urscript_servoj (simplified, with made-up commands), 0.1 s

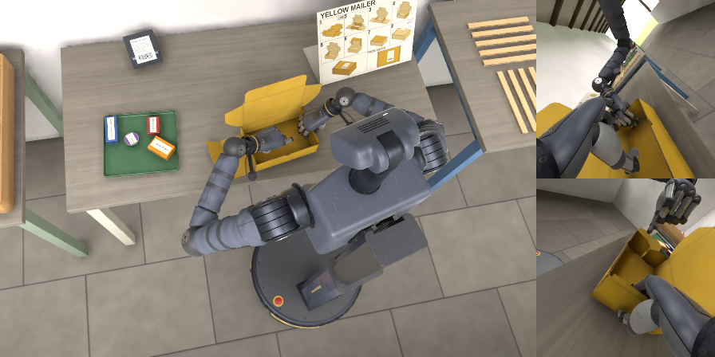R joints 21 41 -43 104 73 -63 -52, 409 -122 23, 1 4 -100, 7 100 4, 4, tips 16 40 122, 21 58 124, 4 59 123, -13 59 121, -27 60 109. L joints 15 39 -37 120 81 -57 -62, 374 38 128, 20 -39 -90, 15 92 -36, 37, tips 16 -9 117, 15 -80 113, 6 -43 74, -10 -40 67, -21 -39 60. Torso joints 742. Base. Camera -159 426 1534, 29 -20 -94, -42 -90 6
right: servoj([0.3582, 0.7127, -0.7580, 1.8132, 1.2737, -1.1067, -0.9020])
right: rq_move(245)
right: set_thumb([0.016, 0.040, 0.122])
right: set_index([0.021, 0.058, 0.124])
right: set_middle([0.004, 0.059, 0.123])
right: set_ring([-0.013, 0.059, 0.121])
right: set_little([-0.027, 0.060, 0.109])
left: servoj([0.2579, 0.6847, -0.6432, 2.0940, 1.4109, -0.9958, -1.0773])
left: rq_move(156)
left: set_thumb([0.016, -0.009, 0.117])
left: set_index([0.015, -0.080, 0.113])
left: set_middle([0.006, -0.043, 0.074])
left: set_ring([-0.010, -0.040, 0.067])
left: set_little([-0.021, -0.039, 0.060])
set_torso([0.742])
set_base([0.000, 0.000, 0.0000])

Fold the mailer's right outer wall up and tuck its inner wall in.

right: servoj([0.3536, 0.7073, -0.7624, 1.7925, 1.2721, -1.1002, -0.9156])
right: rq_move(255)
right: set_thumb([0.017, 0.057, 0.115])
right: set_index([0.020, 0.047, 0.119])
right: set_middle([0.004, 0.052, 0.120])
right: set_ring([-0.012, 0.055, 0.120])
left: servoj([0.2629, 0.6349, -0.6815, 2.1062, 1.3225, -0.9699, -1.0522])
left: rq_move(193)
left: set_thumb([0.017, -0.021, 0.106])
left: set_index([0.016, -0.070, 0.108])
left: set_ring([-0.010, -0.040, 0.066])
left: set_little([-0.021, -0.039, 0.061])
set_base([0.000, 0.000, 0.0002])
